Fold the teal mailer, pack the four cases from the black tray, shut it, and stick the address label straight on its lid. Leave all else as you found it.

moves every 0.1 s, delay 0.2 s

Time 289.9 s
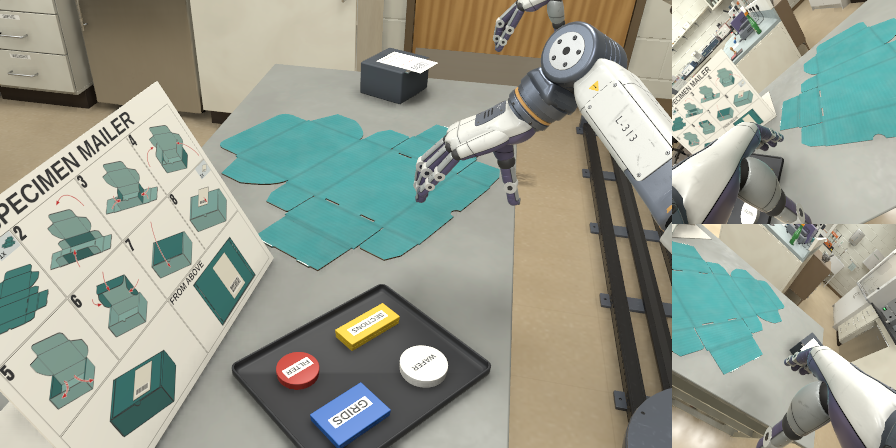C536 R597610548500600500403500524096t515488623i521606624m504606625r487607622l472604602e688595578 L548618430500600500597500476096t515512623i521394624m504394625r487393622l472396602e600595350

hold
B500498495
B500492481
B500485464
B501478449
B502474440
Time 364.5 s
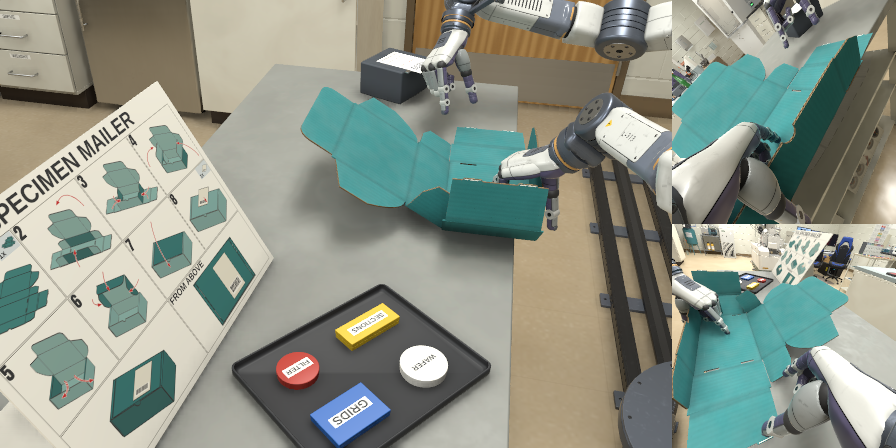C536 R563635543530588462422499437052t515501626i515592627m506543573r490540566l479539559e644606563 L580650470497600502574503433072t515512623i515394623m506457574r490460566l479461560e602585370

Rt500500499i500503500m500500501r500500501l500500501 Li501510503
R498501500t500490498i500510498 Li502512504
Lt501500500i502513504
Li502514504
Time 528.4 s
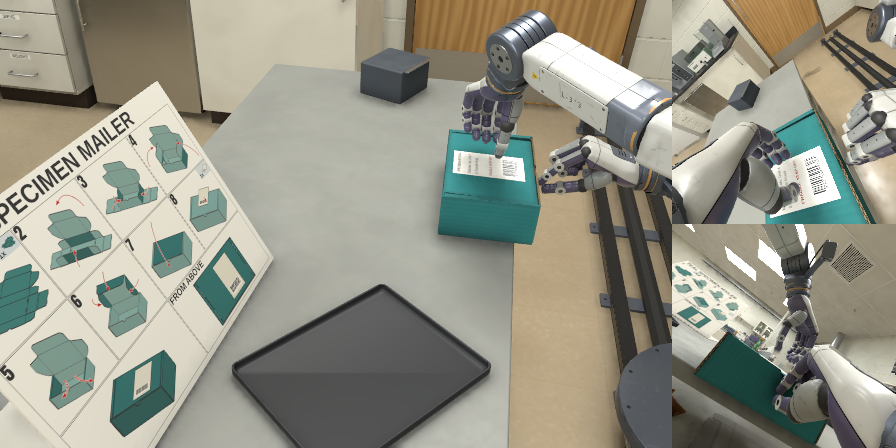C536 R589642475420558516443418511000t515540625i516554626m507544574r490540566l479539560e672651541 L568625479500600500499500400033t515477624i521429625m504429625r487428622l472426609e610586388

R485500504t502520492i503480492m500500497r500500497l500500497
R485500503t501514495i502487495l501501497
R488500503t500505499i500496499m500500497r500500497
Rt501504499i499497499m500500497r500500497l501501498
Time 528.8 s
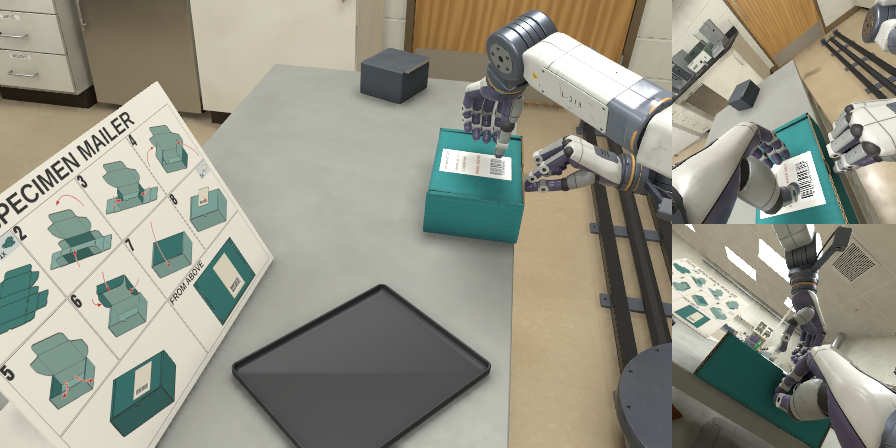C536 R583642476420558515443418511000t515542624i519551626m507544572r490540564l479539557e669650541 L568625479500600500499500400033t515477624i521429625m504429625r487428622l472426609e610586388

R498499501t501504498m500500497l500500498
Rm500500497r500501498l500500498
R500500500
L500501499
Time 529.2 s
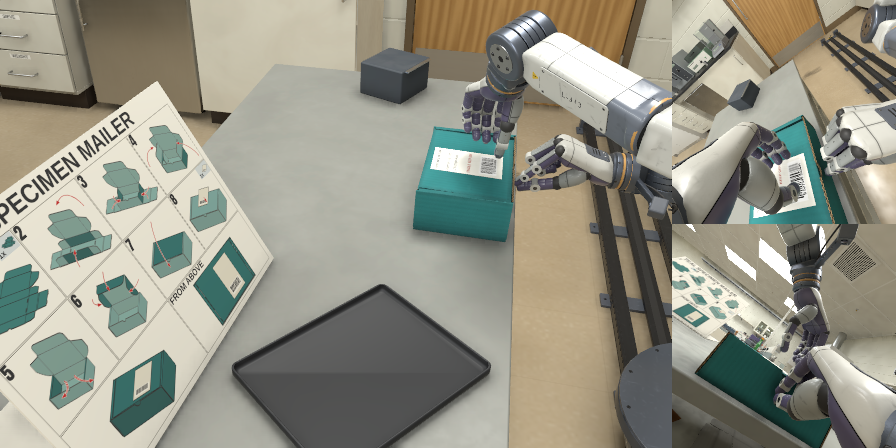C536 R581641477420558515443418511000t514541624i517552626m507544568r491541561l479540555e669649542 L568625479500600500499500400033t515477624i521429625m504429625r487428622l472426609e610586388

Rm500500501 L498506499500503500500
Ri501497499m500500501 L497512499500506500500
L497514500
L498512500
L500509500
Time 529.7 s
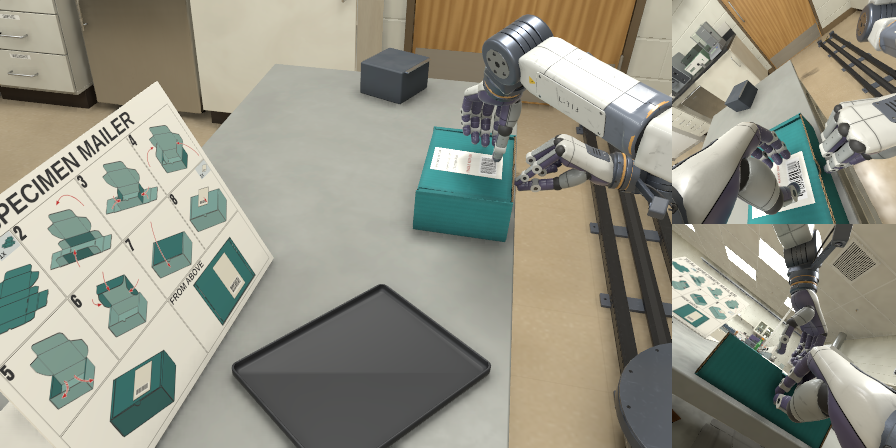C536 R581642477420558515443418511000t515541624i517552626m507544568r491541560l479540555e669650542 L568628479500600500494500400033t515477624i521429625m504429625r487428622l472426609e610588389

L501508500
L500506500
L499506500
Rt500504499
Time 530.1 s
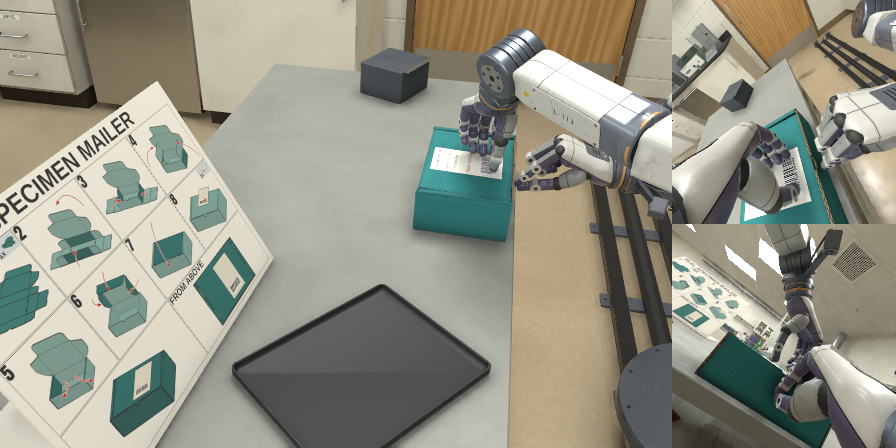C536 R581642477420558515443418511000t515541624i518552626m507544568r491541560l479540555e669650542 L568631479500600500493500400033t515477624i521429625m504429625r487428622l472426609e611589390

hold
hold
R510498497t500503499i500498499r499500501l500500501 L499485498t500503501i500497501m499496501r500498500l500498500
R520495495t501498499i500502500m500499503r499500502l500500502 L498468496t499506501i500493501m499493501r500495500l500496500
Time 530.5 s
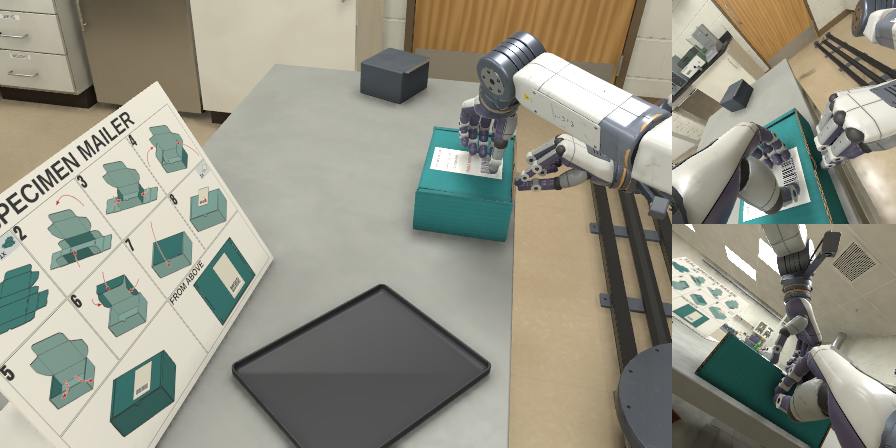C536 R581641477420558515443418511000t514541624i518552626m507544568r491541560l479540555e669649542 L568632479500600500493500400033t515478624i521429625m504430625r487428622l472426609e611590390

R524491497t500492500i499508500m500499505r499501503e508503502 L495462486500497500500t500505500i500495500m500495500r500496500
R522489503t500492500i499508500m500500506r500501503l500500502e506501507 L492471474500494500500t500504500i500496500m500496500r500496500l501496500
R515487511500499498500t500491500i498509500r500500502l500500502 L487481462500491500500r500497500l501497500e508487474
R509486517500497496500t500493500i498506500r500500502 L484486457500490500500t500504500i500496500m500496500r500495500l500495500
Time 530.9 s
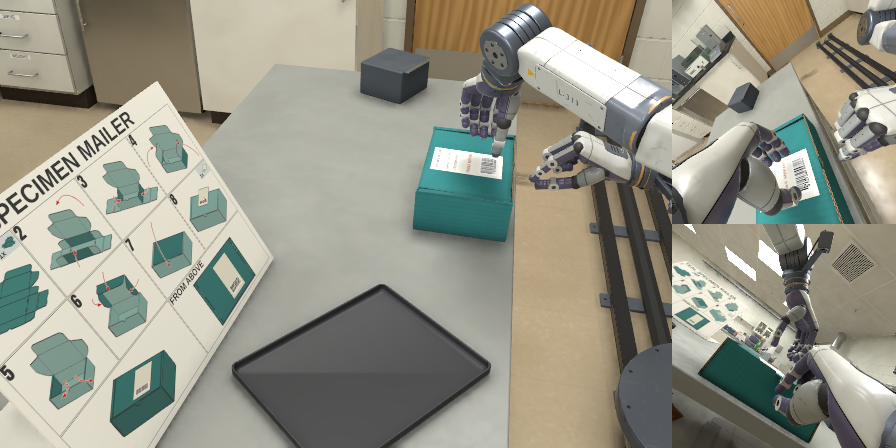C536 R590638476420558515443418511000t515535624i517558626m507543573r490542563l478540557e672651542 L566620473500600500497500400044t515483624i521424626m504423626r487424622l472422609e611584386

R506484523500497496500t500495500i498505500r500499501l500500501 L483489455500490500500
R505483525499498496500t500494501i499506500r500499501 L484489455500490500500t500504500i500496500m500496500r500496500l500496500
R505483525499498496500r500499501l501499501 L484488454500490500500t500504500i500497500m500497500r500497500l500497500
R505483525500498496500t500495500i500506500 L483488454500490500500t500505500i500495500m500496500r500496500l500496500e512491478
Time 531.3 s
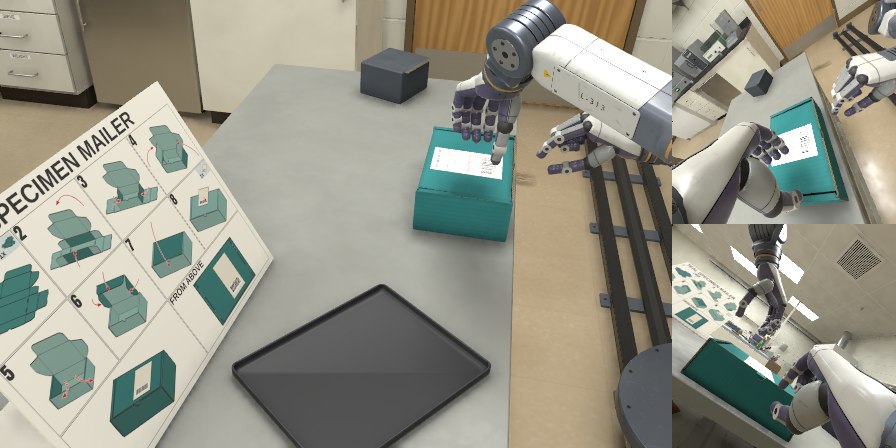C536 R593632484422562512439422509011t515528624i515565626m507544575r490541565l478540558e673650551 L559614456500600500511500401052t515487625i521420626m504419626r487419622l472417609e616581375

R505483525500497497500e501490525 L483489454500490500500m500496500r500496500l500498500
R505483525499497497500t500496500i500505500e501488526 L484489457500490499500l500498500
R505484524499498496500e501488525 L491493473499494500500
R505484525500498496500t501495500i500505500 L496498489499497500500
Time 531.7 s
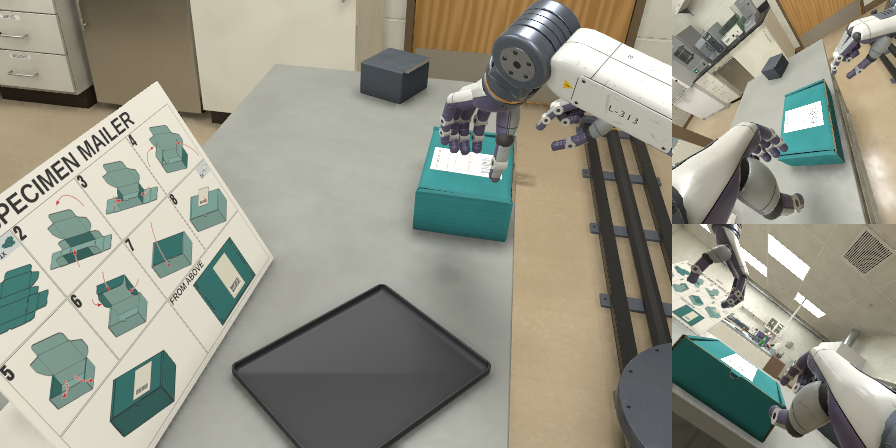C536 R595626494425566508434425507019t514523624i515571626m507544575r490540566l479539559e674646561 L553610437500600501525501403061t515491625i521415626m504415626r487414622l472413609e621578367

R505484525500498496500i500503500
R505485523499498496500
R504490514t500499500
R502495506500499499500i500499499
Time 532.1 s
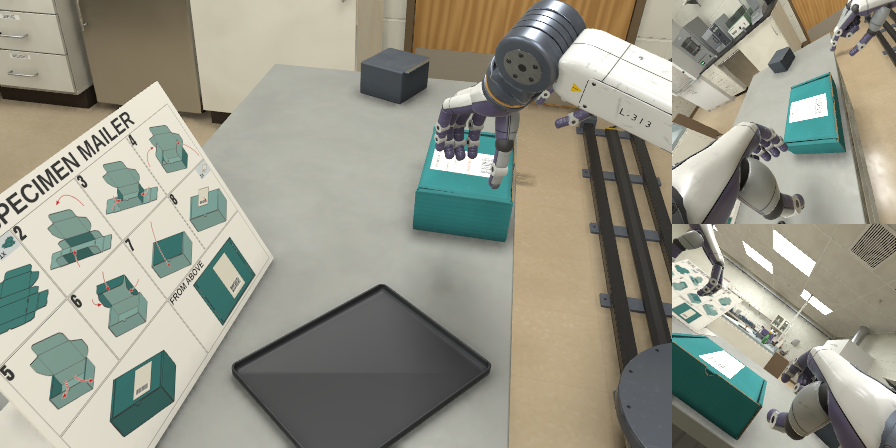C536 R597619504429570506430429506026t515519624i515576626m507544575r490540566l479539559e675642570 L552609434500600500528500404062t515491625i521415626m504414626r487414622l472412609e622578366

R500499501
L500500500
hold
hold
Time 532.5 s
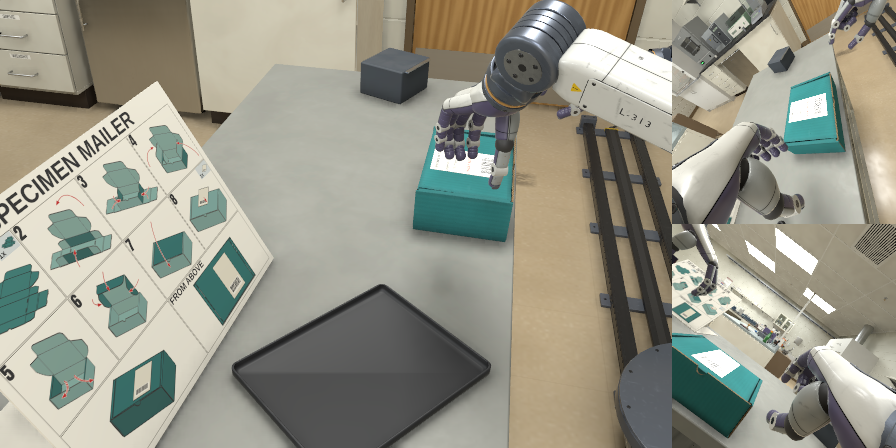C536 R597618506430571505429429505026t515518624i515575625m507544575r490540566l479539559e675641571 L552609434500600500528500404062t515491625i521415626m504414626r487414622l472412609e622578366

hold
hold
hold
hold
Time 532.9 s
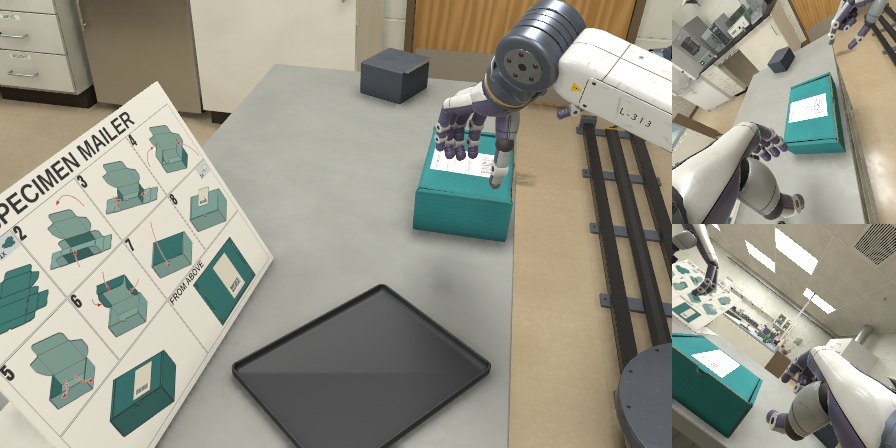C536 R597618505430571505429429505026t515518624i515575625m507544575r490540566l479539559e675641571 L552609434500600500528500404062t515491625i521415626m504414626r487414622l472412609e622578366

hold
hold
